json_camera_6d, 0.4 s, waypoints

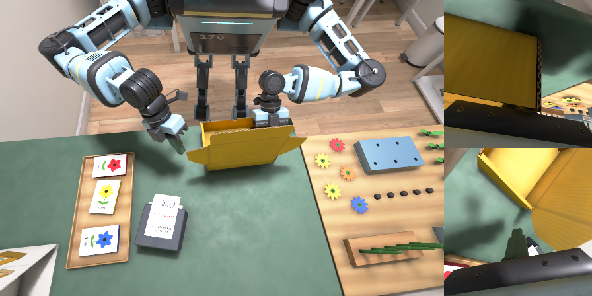R -123 4 626, 29 66 69, 83 18 -52, 0. L 168 -19 759, 6 90 44, 99 -12 10, 9. Base. Camera 707, 4 -41 -91
{"right": {"position": [-0.123, 0.004, 0.626], "rotation": [0.470, -0.727, 0.501, 0.834, 0.180, -0.521], "gripper": 0.000}, "left": {"position": [0.168, -0.019, 0.759], "rotation": [-0.139, -0.428, 0.893, 0.988, -0.118, 0.097], "gripper": 0.009}, "base": [0.000, 0.000, 0.000]}

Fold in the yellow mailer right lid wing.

{"right": {"position": [-0.098, 0.055, 0.604], "rotation": [0.568, -0.787, 0.241, 0.704, 0.312, -0.638], "gripper": 0.000}, "left": {"position": [0.168, -0.010, 0.776], "rotation": [-0.140, -0.423, 0.895, 0.988, -0.119, 0.098], "gripper": 0.007}, "base": [0.000, 0.000, 0.000]}
